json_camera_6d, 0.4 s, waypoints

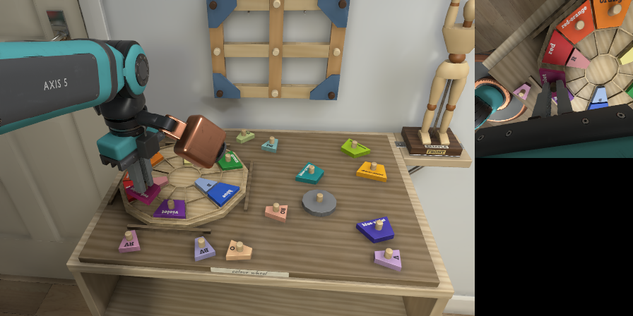R -174 45 707, 5 80 60, 50 -54 68, 11. Camera 541, -4 -80 -60
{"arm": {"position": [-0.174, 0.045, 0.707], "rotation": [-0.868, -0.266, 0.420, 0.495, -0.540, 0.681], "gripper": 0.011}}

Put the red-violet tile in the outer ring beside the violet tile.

{"arm": {"position": [-0.173, 0.065, 0.722], "rotation": [-0.863, -0.271, 0.426, 0.503, -0.537, 0.678], "gripper": 0.000}}
